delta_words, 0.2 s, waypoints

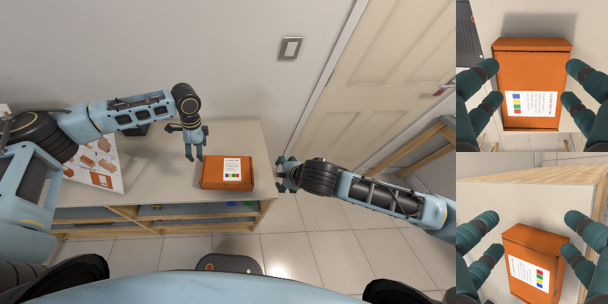R 200 484 279, 1 85 53, -3 53 -85, 59, tips 19 -38 131, 19 38 131, -19 38 131, -19 -37 131. L -114 454 363, 0 100 0, 3 0 100, 60, tips 19 39 131, 19 -38 131, -19 -38 131, -19 38 131. Base. Head 4 52. Camera 1446, 0 79 62, 100 0 0

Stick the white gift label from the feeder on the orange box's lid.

done
